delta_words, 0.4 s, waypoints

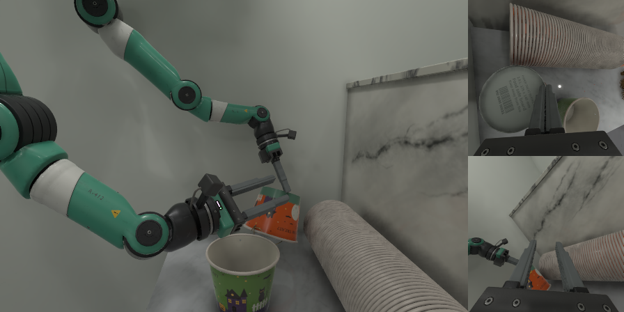R 77 153 480, 85 -12 51, 46 64 -62, 37. L 157 239 762, 32 87 -37, 5 -40 -91, 0. Base. Camera 473, 0 18 98, 100 1 0

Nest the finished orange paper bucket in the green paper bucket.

R left 50 up 30 away 20 tipnear 15 ccw 5 tipright 22 L right 10 up 90 near 70 tipnear 22 ccw 12 tipleft 15 close 1 B500499500
